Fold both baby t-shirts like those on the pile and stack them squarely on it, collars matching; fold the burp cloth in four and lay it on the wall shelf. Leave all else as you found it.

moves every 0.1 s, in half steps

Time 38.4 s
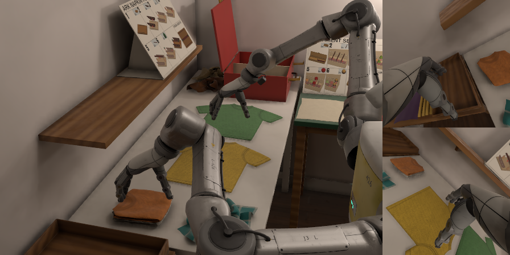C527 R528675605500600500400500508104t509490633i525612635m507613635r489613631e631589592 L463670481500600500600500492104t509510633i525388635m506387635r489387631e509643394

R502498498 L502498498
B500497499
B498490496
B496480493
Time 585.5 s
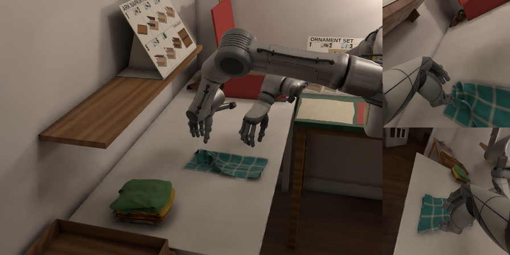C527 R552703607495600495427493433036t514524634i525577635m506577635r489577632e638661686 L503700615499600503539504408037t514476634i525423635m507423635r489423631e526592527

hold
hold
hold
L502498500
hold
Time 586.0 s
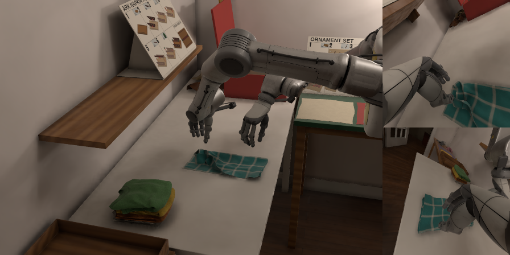C527 R552703607495600495427493432036t514524634i525577635m506577635r489577632e638661686 L503700615499600503538503408037t514476634i525423635m507423635r489423631e526592527

L500498500
hold
hold
L502498498
R499500496 L502500498500504500500
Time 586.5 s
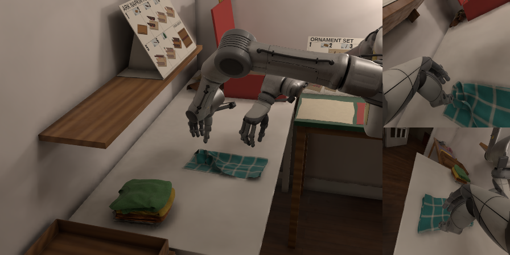C527 R552703607495600495427493432036t514524634i525577635m506577635r489577632e638661686 L503700615499600503538503408037t514476634i525423635m507423635r489423631e526592527

R493504493502502500500 L501502496500510500500
R485508490 L497508492498518500500
R480512485500504500500 L494512489496526499500
R474514482500506500500 L490514486496530499500
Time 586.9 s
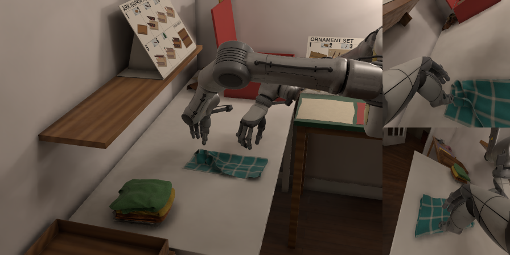C527 R549705605495600495425493434036t514524634i525577635m506577635r489577632e635663684 L502702614499600501524501403037t514476634i525423635m507423635r489423631e524599522

R472518482502506500500 L492516487496532497500
R470520482502506500500 L492518487496532497500
R469520479500508500500 L494518487498530500500
R469522479500508500500 L495518489498528500500
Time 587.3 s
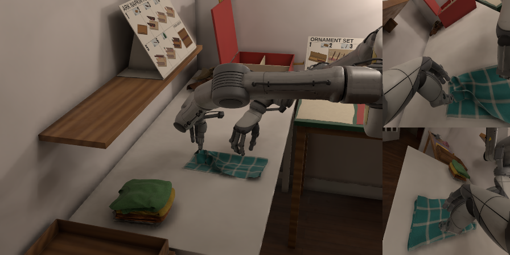C527 R542710602496600496422494438036t514524634i525577635m506577635r489577632e630668678 L500706611500600499502499400037t514476634i525423635m507423635r489423631e523611516

R469522479502508500500 L495518491496526499500
R469524479502508500500 L495518493496524499500
R467522479502508500500 L497518495496522501500
R467522479502508498500 L497516493496518501500
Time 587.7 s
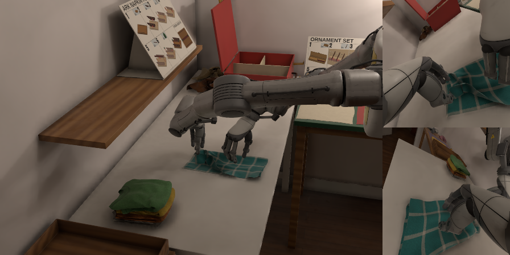C527 R535715597496600497418496442036t514524634i525577635m506577635r489577632e625672671 L498710610499600496485496401037t514476634i525423635m507423635r489423631e523619517

R469520477502508498500 L499514496496516501500
R475524480500508500500 L499522494496512501500
R484528488 L501532496498508502500
R493530495 L502534498498504500500
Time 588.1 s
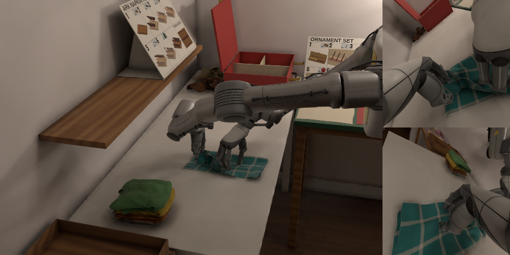C527 R530721594497600498416497446036t514524634i525577635m506577635r489577632e621675665 L498716609498600494477493403037t514476634i525423635m507423635r489423631e524624520

R498522498 L502528500
R502512498 L502516500
R504504499502500500500 L502506498
hold
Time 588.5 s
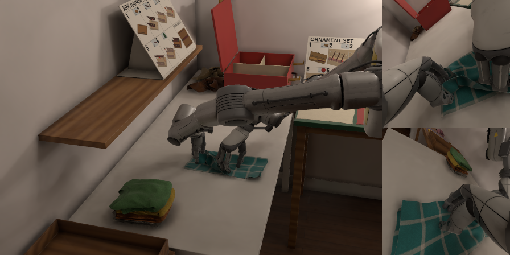C527 R530723594497600498416497446036t514525634i525577635m506577635r489577632e621677664 L498719609499600493477493403037t514476634i525423635m507423635r489423631e525628522

hold
hold
Rt500499500 Lt500497500i500503500m500503500r500503500
Lt501496500i500505500m500505500r500505500
Li500505500m500505500
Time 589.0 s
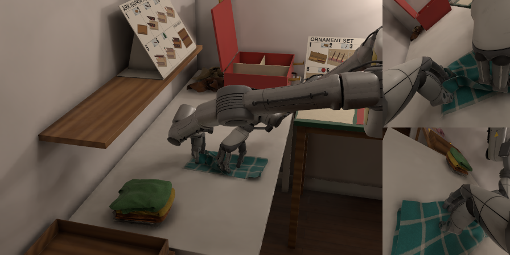C527 R530723594497600499416497446036t514525634i525577635m506577635r489577632e621676664 L498719609499600493477493403030t515473634i525427635m506426635r489426631e525628521

Lt501497500i500505500m500505500r500505500
Lt500497500i500505500m500505500r500505500
Rt500499500 Lt500497500i500505500m500505500r500505500
Lt500497500i500505500m500505500r500505500
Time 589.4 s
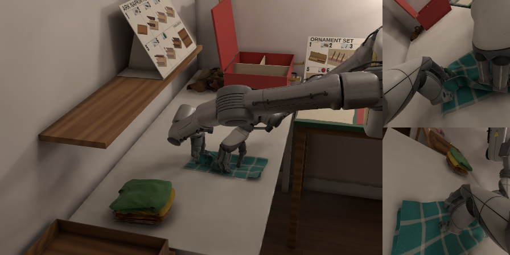C527 R530723594497600499416497446036t514525634i525577635m506577635r489577632e621676664 L498719609499600493477493403022t515470634i525432635m506432635r489432631e525628521

Lt501497500i500505500m500505500r500505500
R502500500 Lt501496500i500505500m500505500r500505500
Li500505500m500505500r500505500
Rt500498501 Lt501496500i500505500m500505500r500505500
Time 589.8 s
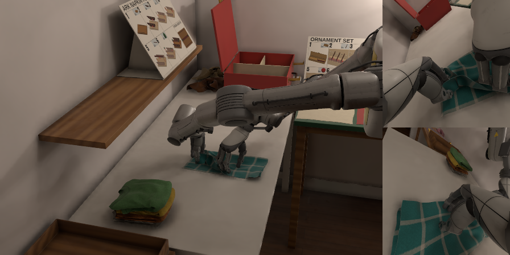C527 R530723594497600499416497446036t514525634i525577635m506577635r489577632e621676664 L498719609499600493477493403011t516465634i525439636m506439635r489439631e525628521

Lt501496501i500506500m500505500r500505500
Li500506500m500505500r500505500
Lt501495500i500506499m500505500r500505500
Lt501494500i500506499m500506500r500505500
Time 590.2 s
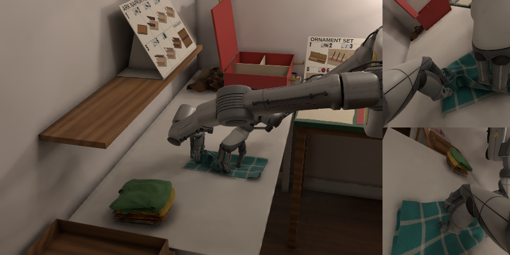C527 R530723594497600498416497446036t514525634i525577635m506577635r489577632e621676664 L498719609499600493477493403000t517461635i525446635m506445636r489445631e525628521

Lt501494500r500505500
Lt501494499r500503500
Lt501491499
Lt502488496i498505498m500505497
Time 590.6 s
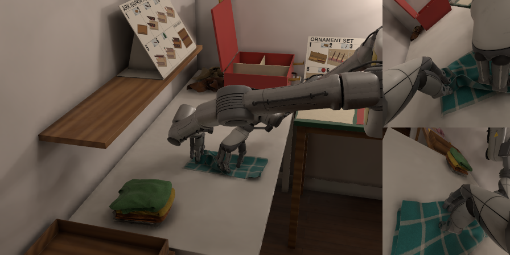C527 R530723594497600499416497446036t514525634i525577635m506577635r489577632e621676664 L498719609499600493477493403000t517459636i526446636m507446637r489449631e525628521

Rt500498500 Lt503472489i496514495m499510495
Lt506459478i493522489m498514492
Lt506456476i492524488m498514492
Lt506458476
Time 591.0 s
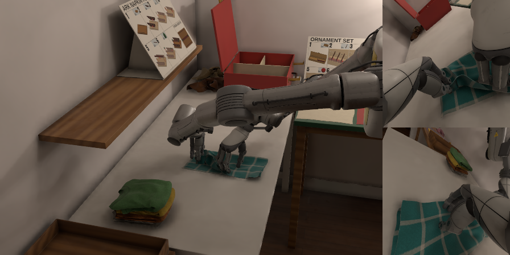C527 R530723594497600498416497446036t514525634i525577635m506577635r489577632e621676664 L498719609499600493477493403000t517456635i526447635m507449636r489449631e525628521

Rt500498500 Lt506458476
Lt506458476
Lt506458476
Lt506458476
L500498498502500500500t506458476
R502502500 L494496497506500501500t506458476
L489496494510498499500t506458476
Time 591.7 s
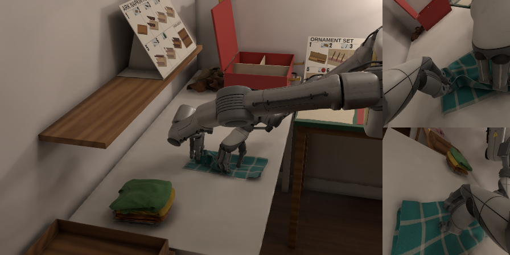C527 R530723594497600498416497446036t514524634i525577635m506577635r489577632e621676664 L497719609499600495477495403000t517456635i526447635m507449635r489449631e525629521

L483498490513496496500t506458476
R502504498 L481498489515496496500t506458476
L480500487517496496500t506458476
L480498487519496497500t506458476
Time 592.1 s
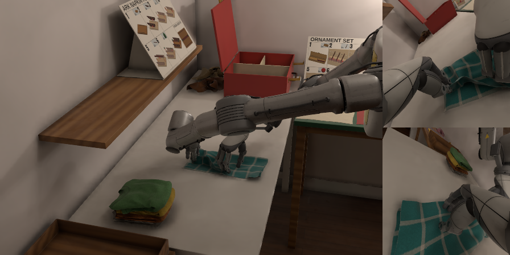C527 R530723594497600499416497446037t514524634i525577635m506577635r489577632e621676664 L493719608501600505479505402000t517456635i526447635m507450635r489449631e526634515

L480500487519496497500t506458476
L480500487517496496500t506458476
L480502485517496496500t506458476
Rt500498501 L484502486516496498500t506458476
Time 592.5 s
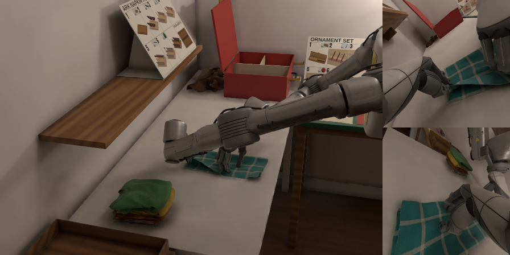C527 R530723594497600499416497446037t514524634i525577635m506577635r489577632e621676664 L489719605503598517482518403000t517456635i526447635m507450635r489449631e527641510

L488502488514496498500t506458476
L493500491t506458476
Lt506458476
Rt500499500 Lt506458476
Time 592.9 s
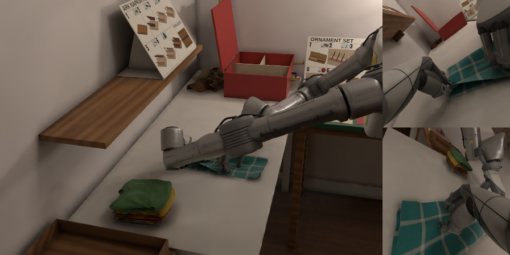C527 R530723594497600499416497446037t514524634i525577635m506577635r489577632e621676664 L486719604504597524484524404000t517456635i526447635m507450635r489449631e528644507

Lt506458476
L502498500t506458476
L502498500502500500500t505463480i494519490m499508495r500498500
L502498498t501484492i498503497m500493499r500487501
L503496496504500501500t497512499i500483500m500481501r500477501
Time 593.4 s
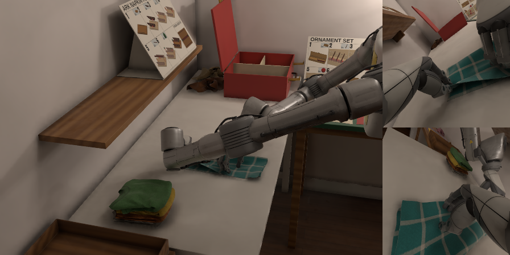C527 R530723594497600499416497446037t514524634i525577635m506577635r489577632e621676664 L486720604504597524484525404000t518455634i526445636m508448634r489445632e528645507

L501496496t496522500i500482500m499476501r500474501
L503496496504500499500t496526501i499478499m498482500r500485499
L503496496t498514500i499487500m499488500
L503498494502500498500t499503500i499495500m499495500
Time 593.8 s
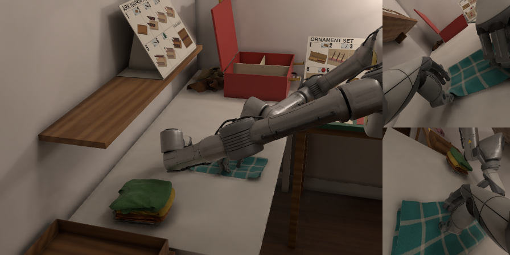C527 R530723594497600499416497446037t514524634i525577635m506577635r489577632e621676664 L486719603504596527484527405039t514478634i525422635m506424635r489421632e528646506

L501498494504500501500
Rt500499501 L501498494504500501500
L501496496
L501496496502500498500
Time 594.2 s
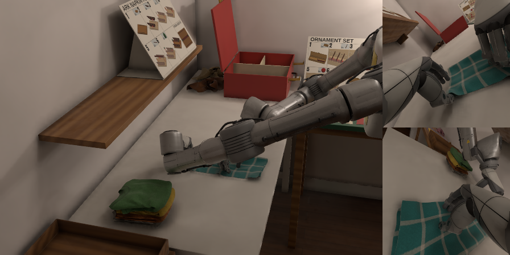C527 R530723594497600499416497446037t514524635i525577635m506577635r489577632e621676664 L486719602505596529484529406039t514477634i525422635m506422635r489421631e529646504

L501496496504500499500
Rt500499500
hold
hold
hold
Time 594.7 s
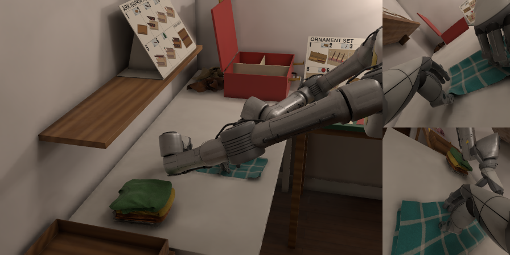C527 R530723594497600499416497446036t514524634i525577635m506577635r489577632e621676664 L486719602505595531484531406039t514477634i525422635m506422635r489421631e529647504

R504496501498502500500 L502488498498498502500
R504486503498504500500 L503476496494496501500
R502470502496506499500e494490511 L501460494490492501500
R503458505496508499500t500500499e492486513 L503452494488488502500
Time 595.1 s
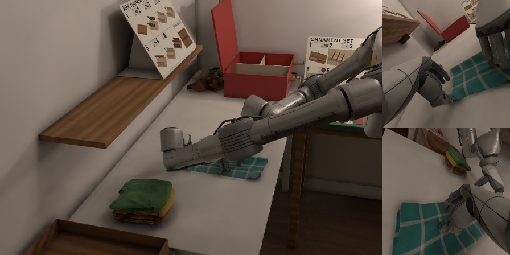C527 R530720594498600497415497448037t514524635i525577635m506577635r489577632e621676665 L486715601504596527487527405039t514477634i525422635m506422635r489421631e527642501

R505458509494512497500 L505456493486482502500
R505464511494516497500t500501500 L507466493486476500500
R506472515494518497500 L509476491486470498500
R505478519494518497500 L514484490488468496500
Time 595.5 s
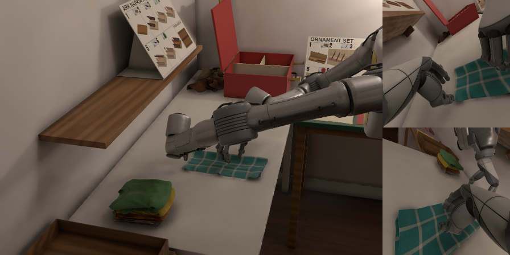C527 R530713597499600494410497457036t514524634i525577635m506577635r489577632e621675666 L486708600500598517503517402039t514477634i525422635m506422635r489421631e523628497

R507484521494518499500 L518488490490470497500
R507488523496520499500 L520490491491470495500
R506490525496520499500 L522492491493468493500
R508492525496518497500 L524494489495468493500
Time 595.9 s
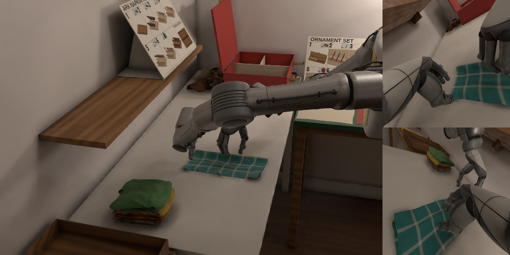C527 R531710600499600490405496469036t514525634i525577635m506577635r489577632e625677667 L489706598500599512523511403039t514477634i525422635m506422635r489421631e521615498

R508494527496518497500 L526496488497468493500
R508494527496518499500 L526494490499468494500
R508496527496520499500 L528496490499468494500
R508496525498518500500 L526496490499470494500
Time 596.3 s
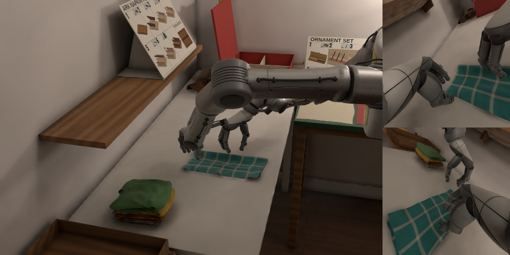C527 R533709607499599487401497484036t514525634i525577635m506577635r489577632e629678668 L495706595503599511549508413039t514477634i525422635m506422635r489421631e522602502

R507496521498514500500 L522498491501474496500
R506498517500510500500 L517498494500480498500
R503500508500506500500
L504498499
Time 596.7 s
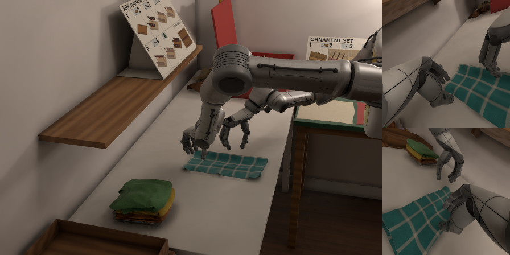C527 R533709611498599486400497492036t514525634i525577635m506577635r489577632e632679668 L498706594504599512561507421039t514477634i525422635m506422635r489421631e522596506

R502498498 L502500498500500500500
hold
Rt500499500i500502500m500501500r500502500 L504498499t500501500i500498500m500499500r500499500
R502500502500502500500t499497500i500504500m500503500r500504500 L510498499500496498500t500502500m500498500r500498500
